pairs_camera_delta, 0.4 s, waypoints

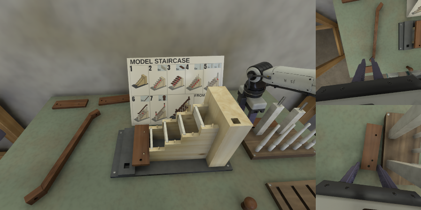R 400 77 662, 17 74 65, -3 66 -75, 67. L -404 74 340, 0 74 67, 100 -6 6, 22. Base. Head -5 42. Camera 1236, 0 -74 -67

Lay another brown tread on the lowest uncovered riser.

R: position x=-1 y=-4 z=-3 rotation rx=+0.0 ry=-0.2 rz=-0.2 grip=-20
